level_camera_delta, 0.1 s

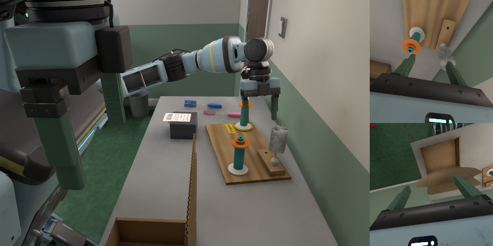R -96 143 236, 0 100 0, 9 0 100, 110. L 230 374 732, 6 97 -24, 100 -5 8, 77. Base. Camera 576, -1 47 88, 100 2 0

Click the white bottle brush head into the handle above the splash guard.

R500500500 L535502505485483500500 B500500500
